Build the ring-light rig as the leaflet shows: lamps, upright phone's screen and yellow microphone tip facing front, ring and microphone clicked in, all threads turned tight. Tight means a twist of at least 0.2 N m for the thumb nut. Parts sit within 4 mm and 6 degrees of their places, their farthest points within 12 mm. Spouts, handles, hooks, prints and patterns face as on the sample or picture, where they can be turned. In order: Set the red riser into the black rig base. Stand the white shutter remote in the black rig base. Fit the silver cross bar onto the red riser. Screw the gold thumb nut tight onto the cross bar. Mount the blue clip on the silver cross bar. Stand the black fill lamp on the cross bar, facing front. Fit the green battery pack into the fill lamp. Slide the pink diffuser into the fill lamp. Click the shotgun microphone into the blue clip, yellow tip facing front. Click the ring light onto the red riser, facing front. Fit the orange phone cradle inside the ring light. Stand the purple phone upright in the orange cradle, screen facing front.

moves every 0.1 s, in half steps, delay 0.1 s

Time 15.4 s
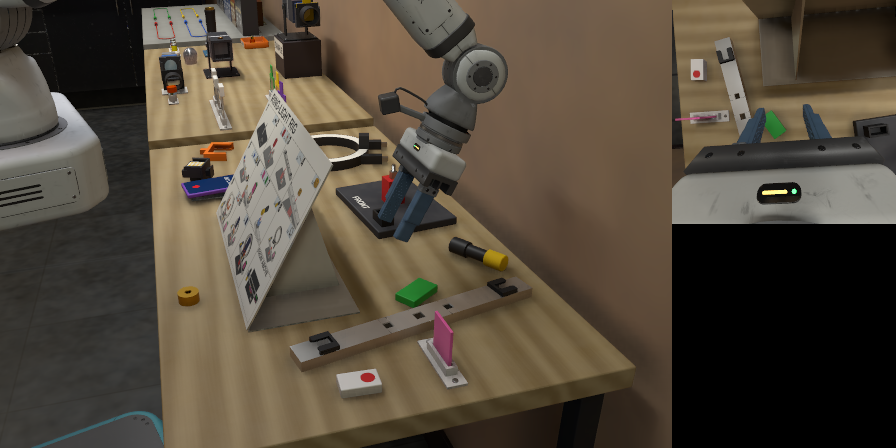C526 R519601446454588489473498596053e481484454

R480522385495502505500
R479524387495502505500
R477526387495502505500
R477528387497502506500
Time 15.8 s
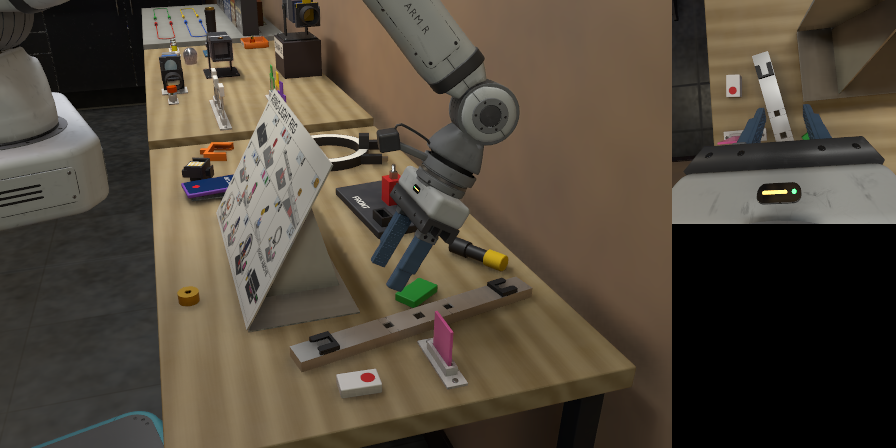C526 R515606422450586488476500597053e481490440

R478532393497502506500
R481532412499502504500
R484526435
R490514464
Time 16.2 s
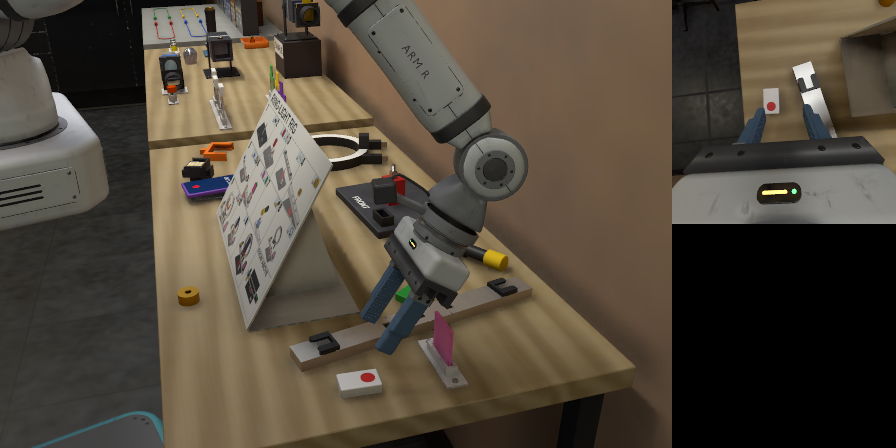C526 R511612402447584488478499597053e480497429

R498504488
hold
hold
R494520499500504500500
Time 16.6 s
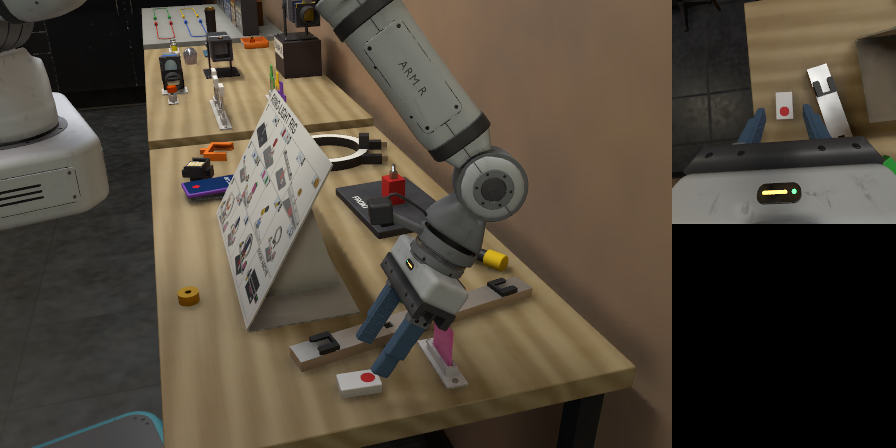C526 R510614399447584488477500597053e480498428

R490540498500508500500
R490546498
R494536499
R496520499
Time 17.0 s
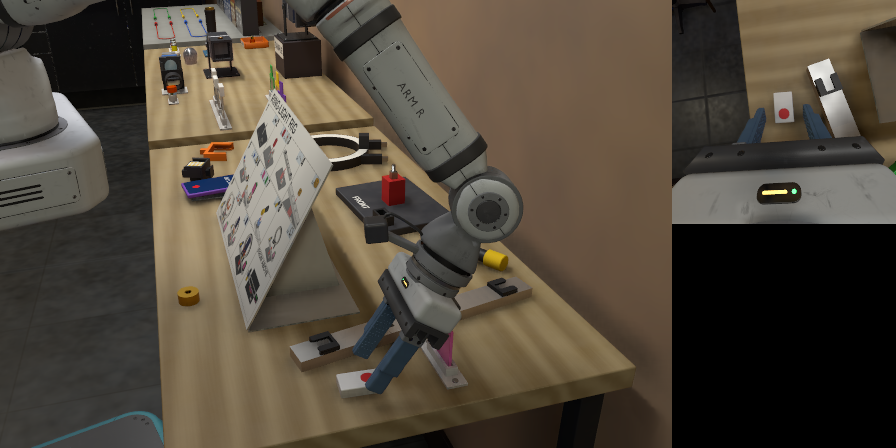C526 R508621399446584490481500598053e481504427

hold
hold
hold
R500500500500500500494
hold
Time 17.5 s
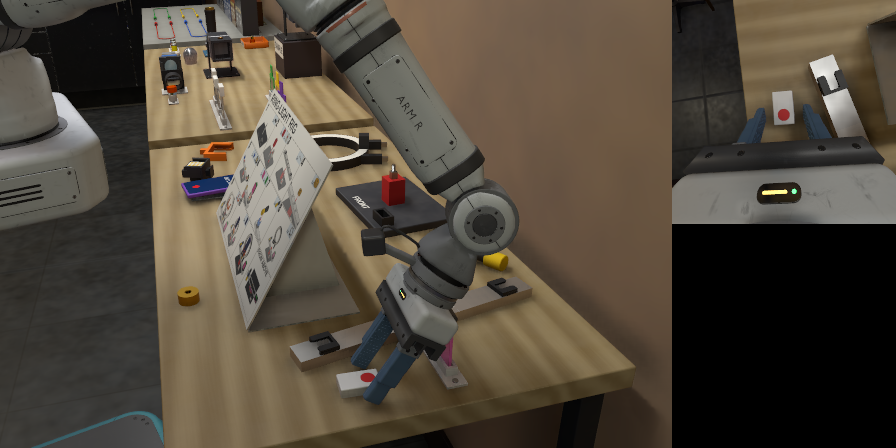C526 R508622399446584490481500598053e481504426

hold
R498500500500500500494
hold
R500498500500500500494
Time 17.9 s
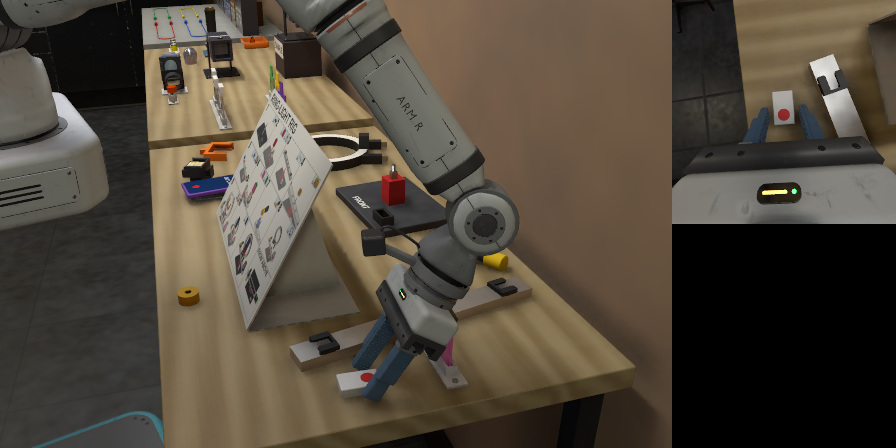C526 R508623399446584490481500598041e481504426

hold
R500500500500500500494
hold
R500500500500500500494
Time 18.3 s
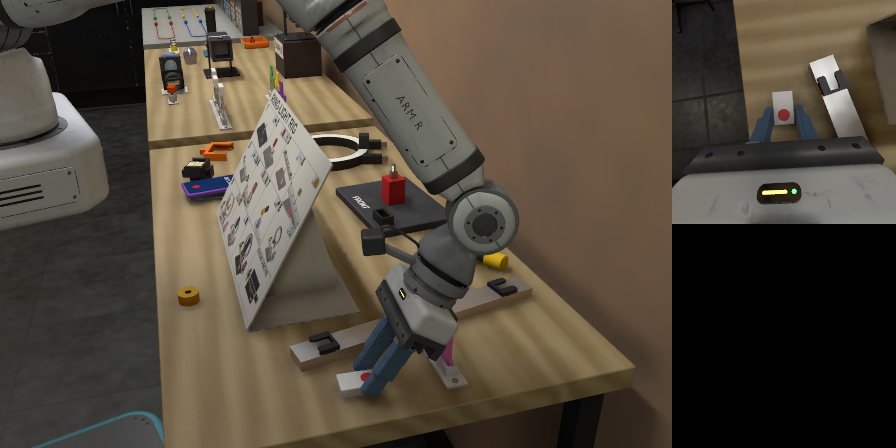C526 R508622399446584490481500598030e481504426

hold
R500500500500500500494
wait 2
R502484500499500494500
R502470498496500485500
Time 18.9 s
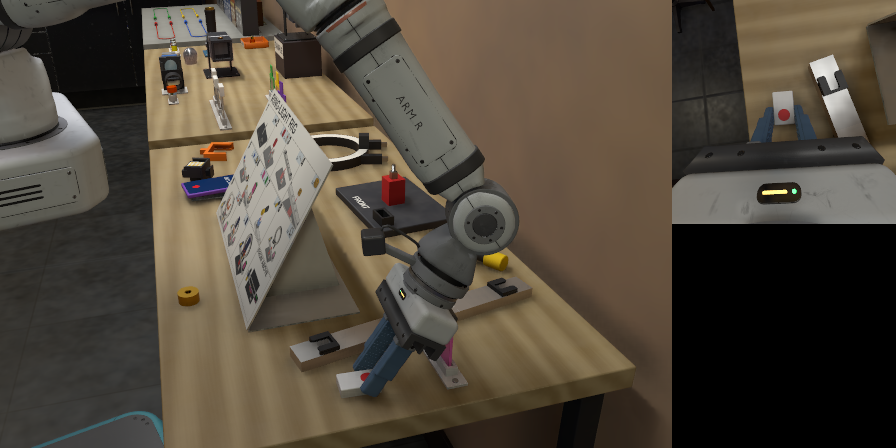C526 R508622399447584490481500598029e481503427

R505466493494498473500
R508476489493498465500
R511480483492498460500
R511482481492498460500
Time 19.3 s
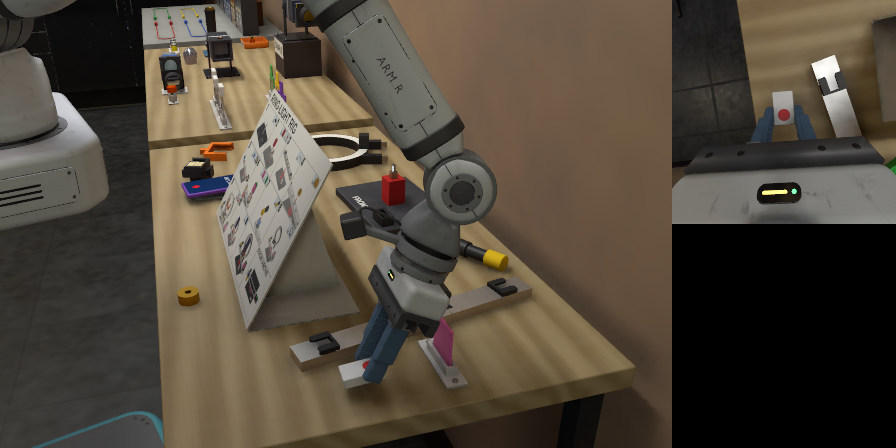C526 R509617397465592486481508598029e476488426

R511484480494496461500
R513484480496496459500
R513484480498498459500
R513484480500500460500
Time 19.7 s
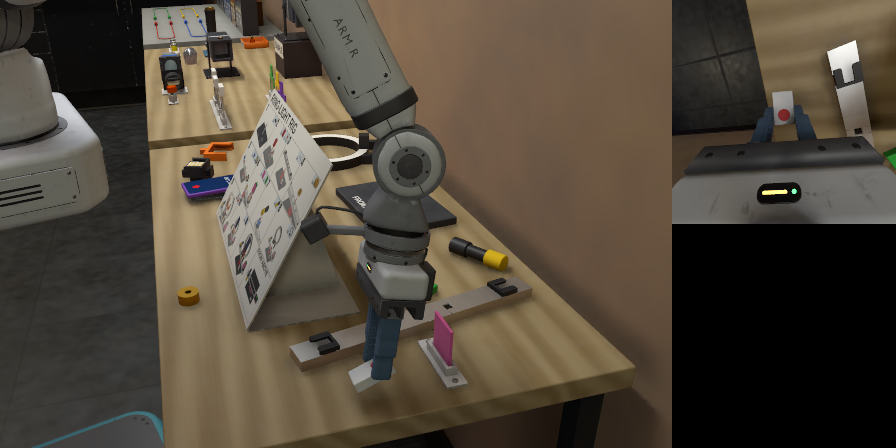C526 R512613393493598481482517597029e469477424

R513486484500502460500
R508486485503502458500
R504488490505502458500
R497490493506502460500
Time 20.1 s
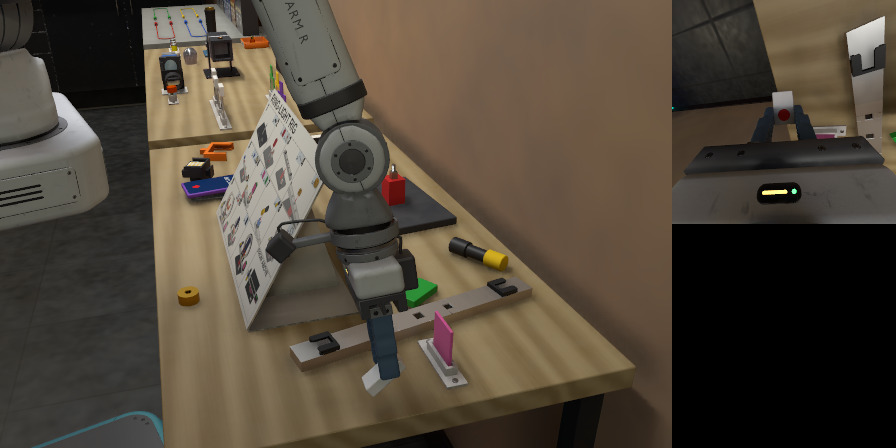C526 R514611389521596482489521597029e463471420

R492494499506502460500
R487498504507502459500
R480502509509500459500
R477506515510500461500
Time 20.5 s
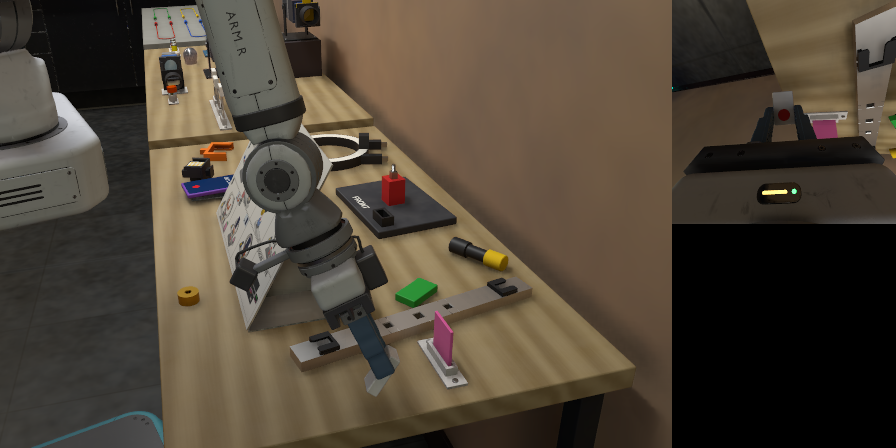C526 R512610389547587486496518598029e459471413

R477508521512498461500
R478508525514498460500
R478508527516496460500
R480508525516496462500
